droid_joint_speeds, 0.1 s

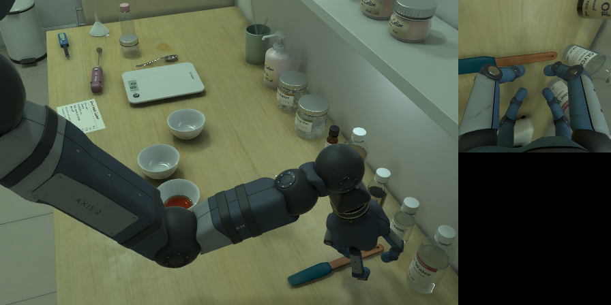R joints 8 28 92 -1 -98 32, 529 -72 49, 37 -5 -93, 72 -61 32, 48, tips 0 -32 147, 32 0 147, 0 32 147, -32 0 147. Torso joints 283. Base. Camera 137 -450 723, 24 71 -66, 95 -31 0

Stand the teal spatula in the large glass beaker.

[-0.11, 0.68, -1.23, 0.10, -0.25, 0.02, 0.68, 0.000, 0.000, 0.000, 0.000, 0.000, 0.000, 0.000, 0.000, 0.000, 0.000, 0.000, 0.000, 0.000, 0.000, 0.000, 0.00]
